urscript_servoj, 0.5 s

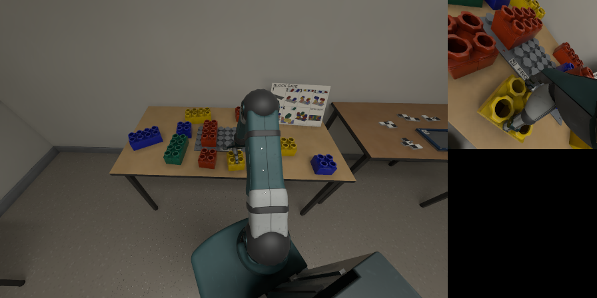R joints 22 46 107 2 -4, 554 -183 70, -22 4 -97, 92 -31 -22, 88, tips 15 -4 125, 21 101 126, 4 97 125. Torso joints 627. Base. Camera 11 141 856, 60 -27 -75, -41 -91 0
servoj([0.3795, 0.8039, 1.8734, 0.0420, -0.0683])
rq_move(22)
set_thumb([0.015, -0.004, 0.125])
set_index([0.021, 0.101, 0.126])
set_middle([0.004, 0.097, 0.125])
set_torso([0.627])
set_base([0.000, 0.000, 0.0000])

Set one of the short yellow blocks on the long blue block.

servoj([0.3639, 0.7340, 1.8657, 0.1196, -0.0811])
rq_move(75)
set_thumb([0.016, 0.015, 0.126])
set_index([0.021, 0.090, 0.128])
set_middle([0.004, 0.087, 0.125])
set_base([0.000, 0.000, -0.0001])
